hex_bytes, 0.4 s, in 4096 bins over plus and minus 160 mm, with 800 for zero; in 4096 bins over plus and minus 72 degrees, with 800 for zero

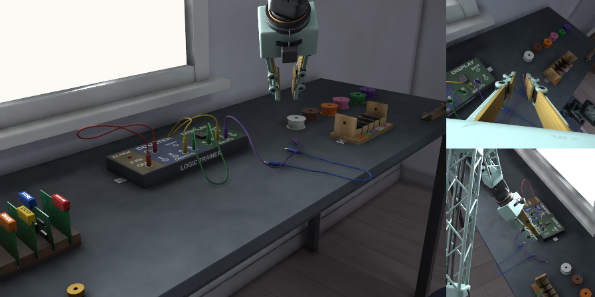R 152 299 1127, 10 79 61, 100 -8 -6, 30. Camera 466, 0 37 93, 100 1 0

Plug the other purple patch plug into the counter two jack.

6C49979D09279DF7BBD4D
